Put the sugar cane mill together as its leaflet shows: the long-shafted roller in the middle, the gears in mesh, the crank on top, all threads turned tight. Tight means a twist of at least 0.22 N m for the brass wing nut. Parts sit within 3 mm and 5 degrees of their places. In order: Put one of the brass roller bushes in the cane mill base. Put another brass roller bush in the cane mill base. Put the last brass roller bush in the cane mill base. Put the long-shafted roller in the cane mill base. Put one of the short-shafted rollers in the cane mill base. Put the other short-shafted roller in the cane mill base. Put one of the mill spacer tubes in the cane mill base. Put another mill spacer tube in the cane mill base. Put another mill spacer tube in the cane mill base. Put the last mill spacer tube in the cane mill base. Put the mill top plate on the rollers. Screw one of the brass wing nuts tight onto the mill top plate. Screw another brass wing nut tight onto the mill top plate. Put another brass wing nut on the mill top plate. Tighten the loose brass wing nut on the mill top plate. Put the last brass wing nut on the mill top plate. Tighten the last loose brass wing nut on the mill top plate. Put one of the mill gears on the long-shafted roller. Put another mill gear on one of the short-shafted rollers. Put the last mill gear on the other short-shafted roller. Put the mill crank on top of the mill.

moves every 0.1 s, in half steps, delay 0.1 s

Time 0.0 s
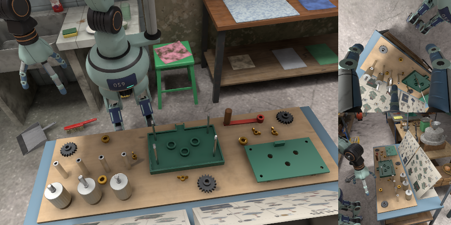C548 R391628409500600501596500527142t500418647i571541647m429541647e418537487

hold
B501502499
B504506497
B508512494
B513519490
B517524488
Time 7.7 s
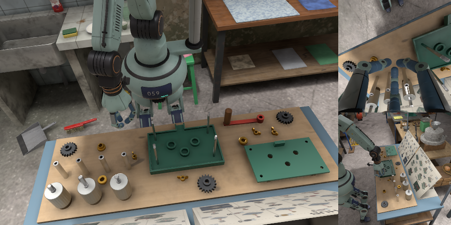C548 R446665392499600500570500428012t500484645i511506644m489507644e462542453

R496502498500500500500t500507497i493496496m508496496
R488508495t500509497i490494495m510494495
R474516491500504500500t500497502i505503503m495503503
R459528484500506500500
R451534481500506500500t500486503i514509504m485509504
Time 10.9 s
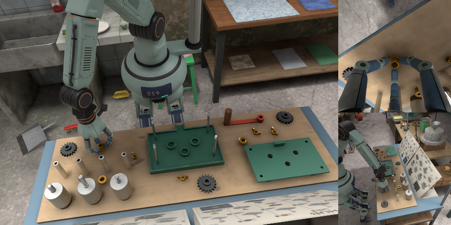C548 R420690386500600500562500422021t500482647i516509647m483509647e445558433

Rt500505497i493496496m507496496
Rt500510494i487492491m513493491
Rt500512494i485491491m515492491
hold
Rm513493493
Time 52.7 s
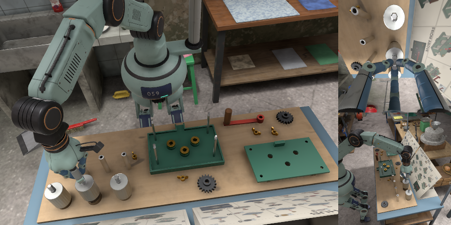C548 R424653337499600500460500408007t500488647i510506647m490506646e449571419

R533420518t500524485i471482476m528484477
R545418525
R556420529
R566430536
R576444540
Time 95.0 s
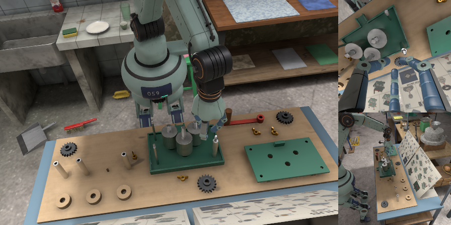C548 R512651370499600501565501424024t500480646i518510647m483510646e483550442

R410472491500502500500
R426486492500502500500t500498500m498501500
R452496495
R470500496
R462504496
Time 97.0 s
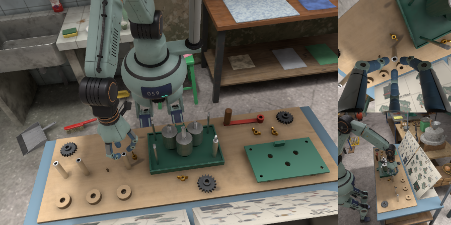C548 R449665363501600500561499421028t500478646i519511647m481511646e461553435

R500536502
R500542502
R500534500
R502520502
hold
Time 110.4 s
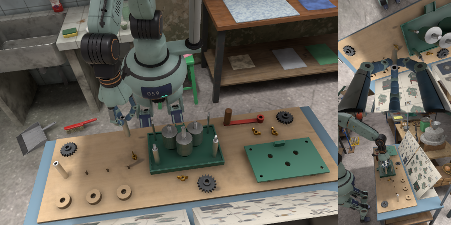C548 R458642382500600499572499431012t500486646i512507646m488507646e466539459

R582462541502492498500
R559480527
R535494516502498498500
R518500507
R506500502
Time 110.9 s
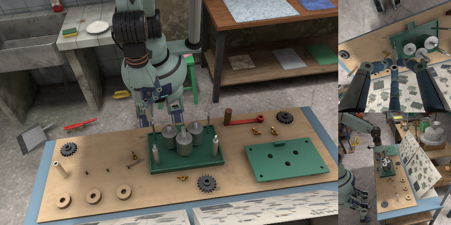C548 R472637388500600500575500434012t500486646i512507646m488507646e468537467

hold
hold
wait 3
R500502502
R502504504
R502506506
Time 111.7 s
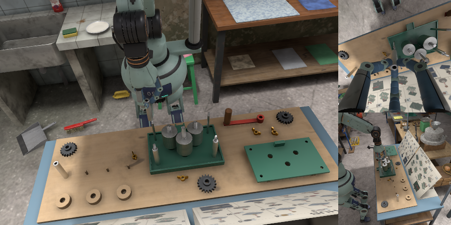C548 R472638389501600500575500434012t500486646i512507646m488507646e468537467

R502508506500500502500
R502508506
R502508506
R502508504
R502508502
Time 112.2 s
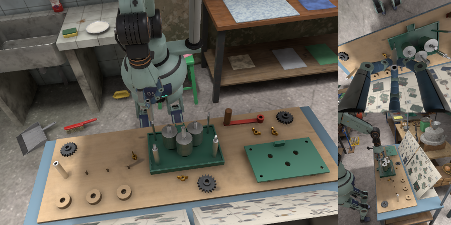C548 R472640390500600500575500434012t500486646i512507646m488507646e468537468

R500510500
R500510500
R500506500
hold
hold
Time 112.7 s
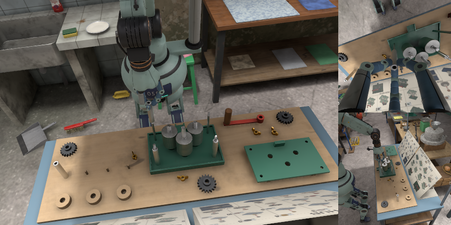C548 R472642391500600500575500434012t500486646i512507646m488507646e468537467

R500518500
R500540500
R500558500
R500570500
R500574500i489495494
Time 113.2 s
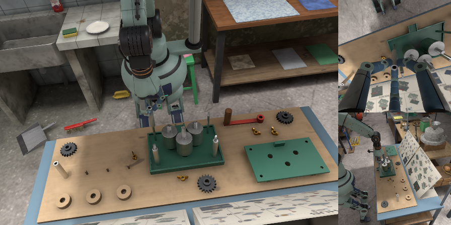C548 R472652391500600500575500434012t500486646i512507646m488507646e469539460

R500572500498500500500
R500564500
R500548500
R500532500
R500518500
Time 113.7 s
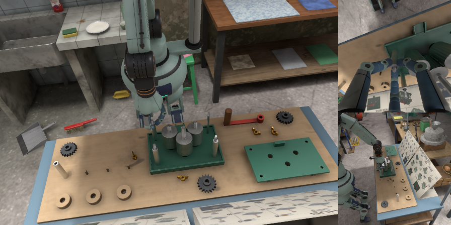C548 R472669391500600500575500434012t500486646i512507646m488507646e469543451

R500508500
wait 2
R500500500t500504498i495497497m505496497
Rt500500501i499500500m501500500
R500498500t500498500i502501500m498501500
Rt500496500i503502500m497502500
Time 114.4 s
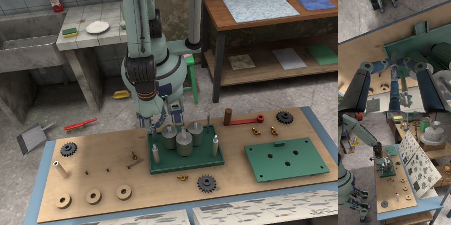C548 R472670391500600500575500434015t500484647i513508646m486508647e469543450

R500498500t500496499i503502499m497502499
Rm498501500
R500496500i503501500m498501500
R500494500i502501501
R500480500i502501501
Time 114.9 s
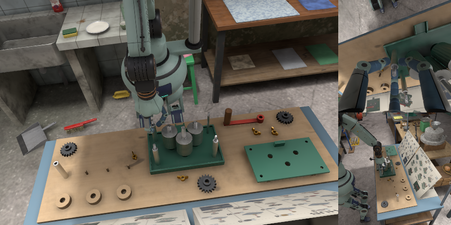C548 R472669391500600500575500434022t500480646i516510646m483509646e469543451

R498464500t500499501
R496456500m499501500
R492456498
R490468495
R486480493
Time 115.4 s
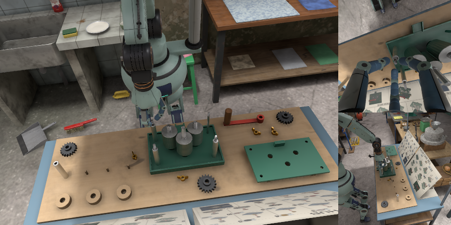C548 R471659390500600499575499434025t500479647i517510646m482510646e469540458

R473482486
R453478479
R428482470
R406492459t500499499i502501500m499501500
R395502452
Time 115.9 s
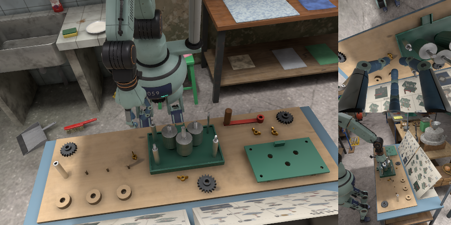C548 R455655383501600500575499434025t500479647i518510646m482511646e465542454

R391510450500502502500t500499500
R389516450
R387516452
R389516452
R387516450500502502500
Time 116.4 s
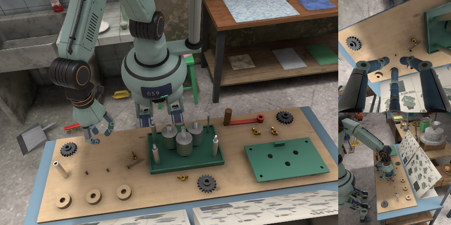C548 R425658370501600500574499433028t500478647i519511646m481511646e452551440

R391516450
R391516452
R400518456
R418518463
R443518475498502500500
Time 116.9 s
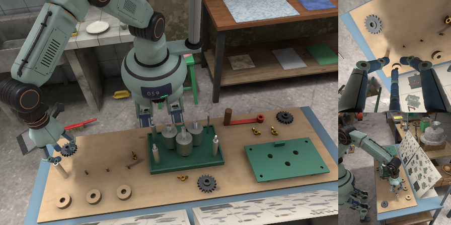C548 R397663358501600501574500432028t500478647i519511646m481511646e437566427

R469518486
R488510493
hold
R502500500500500502500
hold
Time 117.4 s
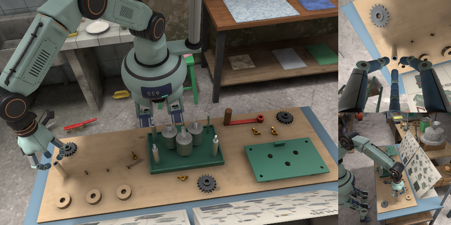C548 R393665356501600500573500432028t500478647i519511646m481511646e434569425

hold
hold
R500518502
R502538506
R502542504
R500536502
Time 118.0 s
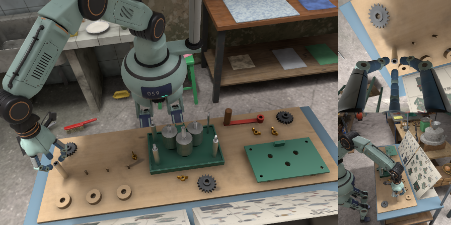C548 R393670357500600500573500432028t500478647i519511646m481511646e434571424

R500522502
hold
hold
Rt500506500i495497500m504497500
Rt500511500i490494500m510494500
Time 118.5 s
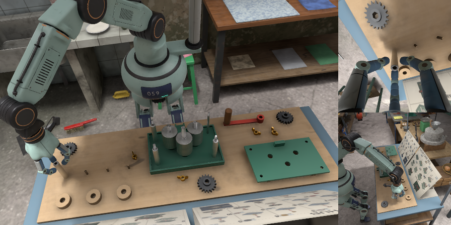C548 R393674357500600500573500432026t500479647i519511646m482511646e434572424

Rt500508500i492496500m507495500
Rt500504498i495497498m505497498
Rt500506496i492496495m508495495
Rt500509495i490494493m511494493
Ri491495495
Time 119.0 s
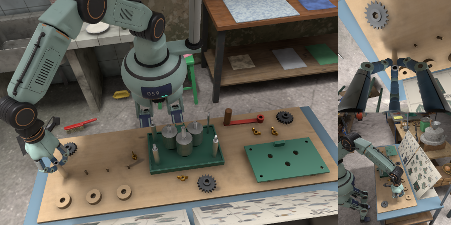C548 R393674357500600500573500432013t500486646i512507646m487507646e434572424

Rt500508497
hold
hold
R500480500
R502462500
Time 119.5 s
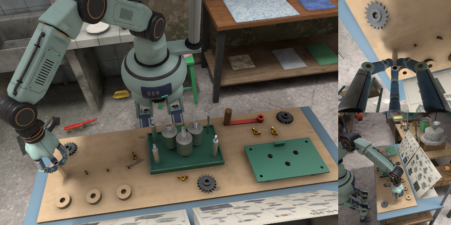C548 R393672357500600500573500432012t500487646i512507646m487508646e434571424

R516456505
R535458510500498500500
R565456520
R589456527
R602454530500498500500
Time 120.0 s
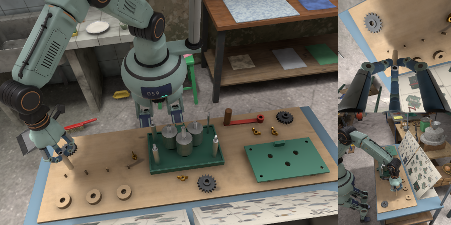C548 R406660361500600500574500432012t500487646i512507646m487508646e443560431

R608452532502496498500
R612452534502496498500
R610454534
R614456534500498498500
R614460534i491497495m510493494
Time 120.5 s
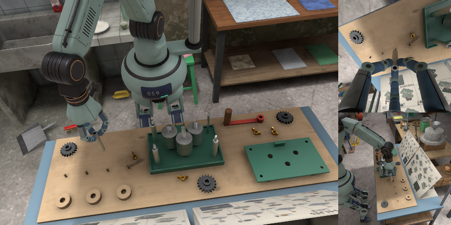C548 R436648370500600499576500435012t500487646i512507646m487508646e458546446

R616464535502496498500
R616468535
R618468535502498498500
R618468535500498498500
R618470535500496498500
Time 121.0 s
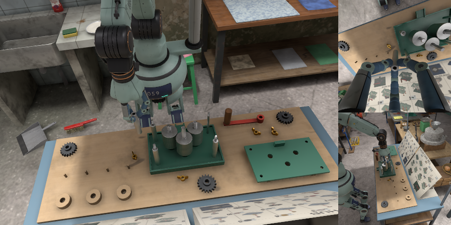C548 R468639379500600499577500436012t500487646i512507645m487507646e468539459

R616470535
R616470535502498498500
R620472535502496498500
R618484535
R618496535
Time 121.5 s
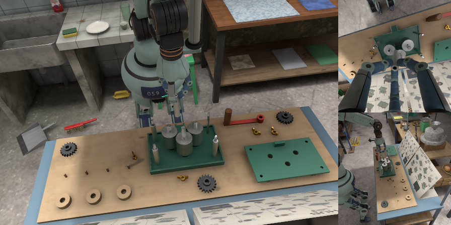C548 R500632389499600500579500439012t500487646i512507645m487507646e473538466

R606514530502498496500
R589528525500496496500
R561530515500498498500
R537522510
R518512505i492496497
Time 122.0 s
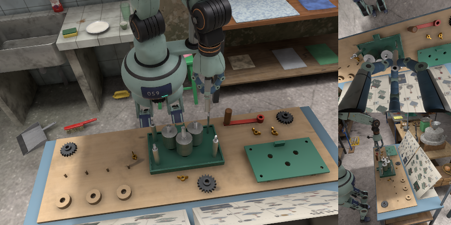C548 R521637395500600500580500440012t500487646i512507645m487507646e478539463

hold
R500500500
hold
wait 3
R500502502
R500504504
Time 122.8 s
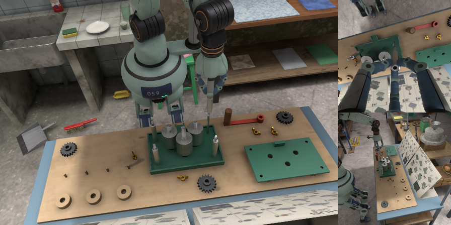C548 R521638395500600500580500440012t500487646i512507646m487507646e478539462

R500506504
R500508506502500500500
R502508506
R502508504
R500508502
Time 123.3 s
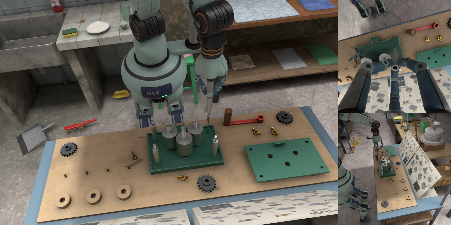C548 R522640396500600501580500440012t500487646i512507646m487507646e478539462

R500508502
R500510500
R500510500
R500506500
hold
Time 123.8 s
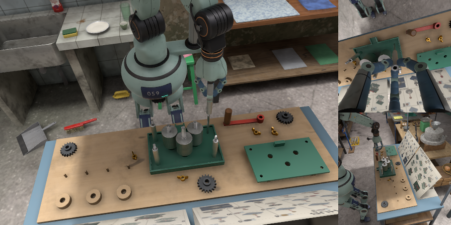C548 R522642397500600501580500440012t500487646i512507646m487507646e479540461

hold
R500518500
R500540500
R500558500
R500570500
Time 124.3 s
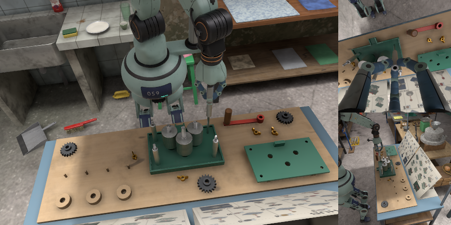C548 R522648397500600501580500440012t500487646i512507646m487507646e481541458

R500574500
R500574500
R500562498
R500550500
R500532500
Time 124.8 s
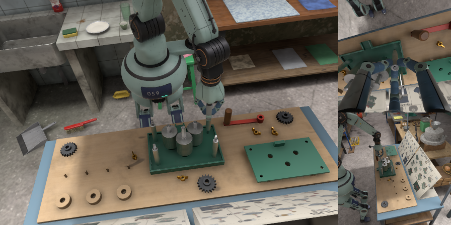C548 R522667397500600501580501440012t500487646i512507646m487507646e486546450

R500518500
R500508500
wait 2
Rt500506497i493497497m508495496
R500498500t500502499i498499499m503498499
R500496500t500499500i501501500m499501500
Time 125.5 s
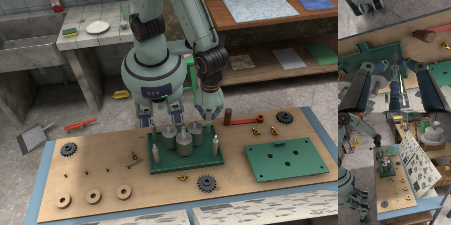C548 R522670397500600501580500440012t500487646i512507646m487508646e487547449

Rt500497500i503502500m497501500
R500498500t500495500i504502500m496502500
R500498500
R500496500t500496500m499501500
R500494500i501501500m499500500
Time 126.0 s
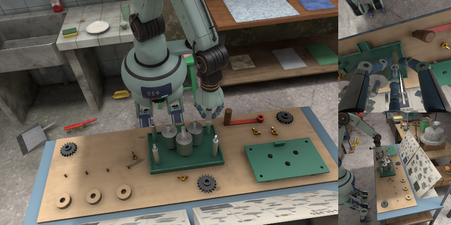C548 R522670397500600501580500440022t500482646i516509646m483510647e486546449

R500480500
R500466500m499500500
R502456500i501500500
R506456498500502500500
R508468498500504500500
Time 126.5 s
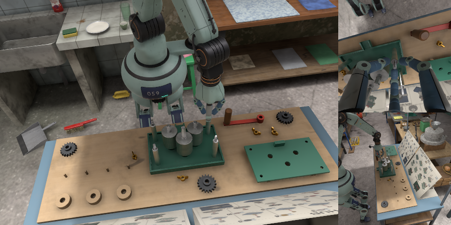C548 R522662397501600501580500440024t500480646i517510646m482510647e484544453

R512482497498504498500
R522482493496508496500
R539480490494514494500
R563488484493524490500
R586502475489532487500t500493500i505503500m495504500
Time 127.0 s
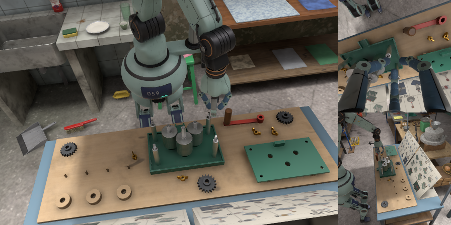C548 R529656395504600497574495433025t500480646i518510646m482510647e485544454

R600518472485538487500t500491500i508505500m492505500
R604532472481540485500t500492500
R604540470479540485500
R606544470479540487500
R606548472479540489500
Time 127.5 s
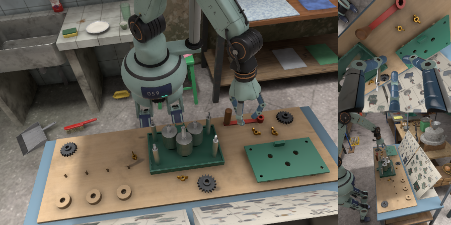C548 R556663386511597479544476413042t500471646i525514646m475515647e500552448

R604548474478538491500
R591546477480532493500
R573542480482526495500
R551532485486520497500
R531520490492512498500
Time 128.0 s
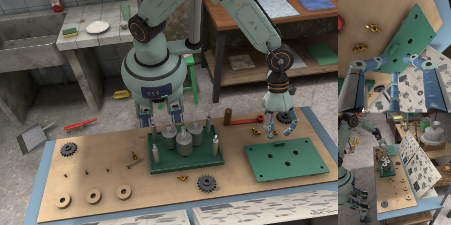C548 R580675379506591460515459410043t500471646i526515646m474515647e519566444

R514510495
hold
hold
hold
hold
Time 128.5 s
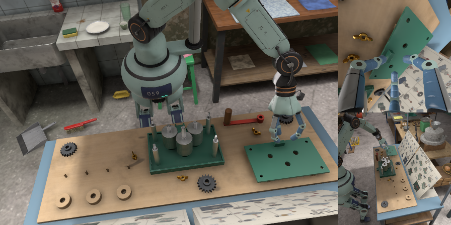C548 R583676378506590458512457410043t500471646i526515646m474515647e520568443

R496518500
R494536500
R496540500
R498536500
R500526498
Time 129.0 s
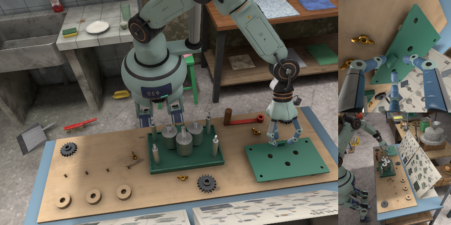C548 R582684378506590458512457410043t500471646i526515646m474515647e522571442

R502516496
R500508496
hold
hold
Rt500504500i496498500m504498500
hold
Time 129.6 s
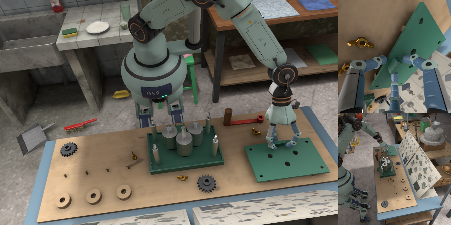C548 R582687378506590458512457410042t500471646i525515646m475515647e523573441

Rt500499500i496498500m504498500
Rt500499500i496498500m504497500
Ri496498500m504497500
Ri496498500m504498500
Ri496497500m502499500
